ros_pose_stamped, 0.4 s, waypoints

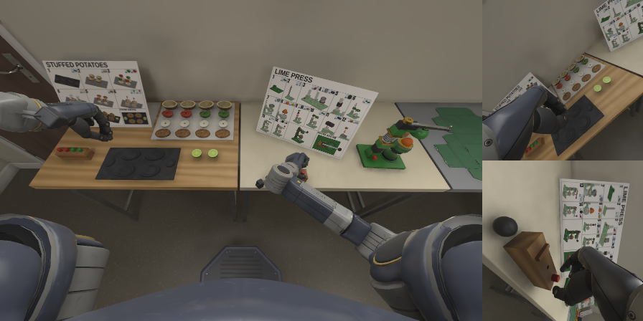R 446 -245 69, -1 -71 -71, 100 -1 0, 19, tips 15 23 125, 16 70 125, 6 44 74, -10 40 66, -21 39 60. L 399 359 334, 0 0 -100, -99 17 0, 0, tips 16 -49 121, 21 -54 126, 6 -47 124, -10 -43 56, -22 -42 51. Base. Head 0 58. Camera 102 1 699, 53 0 -85, 0 -100 0
right_pose: {position: {x: 0.4458, y: -0.2453, z: 0.0693}, orientation: {x: 0.657, y: 0.649, z: -0.272, w: 0.270}}
right_gripper: {position: 0.0187}
right_thumb: {thumb_x: 0.0148, thumb_y: 0.0231, thumb_z: 0.1246}
right_index: {index_x: 0.0157, index_y: 0.0702, index_z: 0.1253}
right_middle: {middle_x: 0.0060, middle_y: 0.0436, middle_z: 0.0741}
right_ring: {ring_x: -0.0098, ring_y: 0.0403, ring_z: 0.0663}
right_little: {little_x: -0.0213, little_y: 0.0392, little_z: 0.0595}
left_pose: {position: {x: 0.3987, y: 0.3594, z: 0.3339}, orientation: {x: 0.645, y: -0.764, z: 0.000, w: 0.002}}
left_gripper: {position: 0.0000}
left_thumb: {thumb_x: 0.0157, thumb_y: -0.0490, thumb_z: 0.1213}
left_index: {index_x: 0.0207, index_y: -0.0539, index_z: 0.1257}
left_middle: {middle_x: 0.0062, middle_y: -0.0471, middle_z: 0.1237}
left_ring: {ring_x: -0.0101, ring_y: -0.0427, ring_z: 0.0556}
left_little: {little_x: -0.0219, little_y: -0.0418, little_z: 0.0506}
base: {forward: 0.0000, left: 0.0000, turn_left: 0.000}
head: {pan: 0.001, tilt: 1.011}

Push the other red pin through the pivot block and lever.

right_pose: {position: {x: 0.4458, y: -0.2456, z: 0.0610}, orientation: {x: 0.657, y: 0.649, z: -0.271, w: 0.270}}
right_gripper: {position: 0.0166}
right_thumb: {thumb_x: 0.0147, thumb_y: 0.0259, thumb_z: 0.1245}
right_index: {index_x: 0.0151, index_y: 0.0683, index_z: 0.1253}
right_middle: {middle_x: 0.0058, middle_y: 0.0436, middle_z: 0.0742}
right_ring: {ring_x: -0.0098, ring_y: 0.0404, ring_z: 0.0665}
right_little: {little_x: -0.0209, little_y: 0.0398, little_z: 0.0596}
left_pose: {position: {x: 0.3988, y: 0.3593, z: 0.3338}, orientation: {x: 0.645, y: -0.764, z: 0.000, w: 0.002}}
left_thumb: {thumb_x: 0.0192, thumb_y: -0.0745, thumb_z: 0.1067}
left_index: {index_x: 0.0196, index_y: -0.0362, index_z: 0.1177}
left_middle: {middle_x: 0.0041, middle_y: -0.0342, middle_z: 0.1157}
left_ring: {ring_x: -0.0102, ring_y: -0.0426, ring_z: 0.0557}
left_little: {little_x: -0.0215, little_y: -0.0417, little_z: 0.0505}
base: {forward: 0.0001, left: -0.0002, turn_left: 0.000}
